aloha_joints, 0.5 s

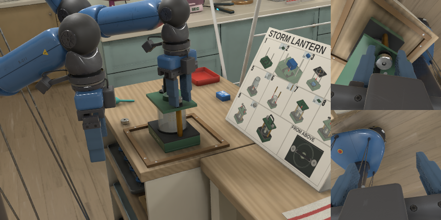R joints 27 -13 128 0 -114 -27, 312 -334 160, 1 0 -100, 0 -100 0, 94. L joints -38 31 68 0 -99 -14, 507 -114 146, 0 0 -100, -78 -62 0, 35. Torso joints 841. Base. Camera 404 -1068 539, 6 91 -40, 99 -10 -8
[-0.657, 0.548, 1.184, 0.000, -1.733, -0.243, 0.37, 0.472, -0.228, 2.233, 0.001, -1.993, -0.475, 1.00, 0.841, 0.000, 0.000, 0.000]

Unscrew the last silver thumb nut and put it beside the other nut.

[-0.671, 0.525, 1.221, -0.002, -1.747, -1.384, 0.37, 0.473, -0.229, 2.233, 0.001, -1.993, -0.475, 1.00, 0.841, 0.000, 0.000, 0.000]
